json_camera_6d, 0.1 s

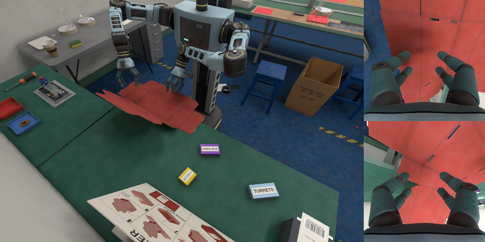R -281 -202 909, 10 90 42, 99 -7 -7, 57, tips 19 -37 131, 19 37 131, -19 36 131, -19 -36 131. L -49 -176 961, -32 88 34, -46 18 -87, 51, tips 18 33 131, 19 -34 131, -19 -34 131, -19 33 131. Base. Camera 1489, -1 -63 -78
{"right": {"position": [-0.281, -0.202, 0.909], "rotation": [0.033, -0.428, 0.903, 0.995, -0.073, -0.071], "gripper": 0.057, "thumb": [0.019, -0.037, 0.131], "index": [0.019, 0.037, 0.131], "middle": [-0.019, 0.036, 0.131], "ring": [-0.019, -0.036, 0.131]}, "left": {"position": [-0.049, -0.176, 0.961], "rotation": [0.831, 0.434, -0.348, -0.457, 0.176, -0.872], "gripper": 0.051, "thumb": [0.018, 0.033, 0.131], "index": [0.019, -0.034, 0.131], "middle": [-0.019, -0.034, 0.131], "ring": [-0.019, 0.033, 0.131]}, "base": [0.000, 0.000, 0.000]}

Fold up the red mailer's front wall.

{"right": {"position": [-0.230, -0.175, 0.905], "rotation": [0.333, -0.605, 0.723, 0.943, 0.211, -0.258], "gripper": 0.058, "thumb": [0.019, -0.038, 0.131], "index": [0.019, 0.037, 0.131], "middle": [-0.019, 0.038, 0.131], "ring": [-0.019, -0.037, 0.131]}, "left": {"position": [-0.017, -0.190, 0.991], "rotation": [0.831, 0.428, -0.355, -0.474, 0.213, -0.854], "gripper": 0.049, "thumb": [0.019, 0.032, 0.131], "index": [0.019, -0.032, 0.131], "middle": [-0.019, -0.033, 0.131], "ring": [-0.019, 0.033, 0.131]}, "base": [0.000, 0.000, 0.000]}
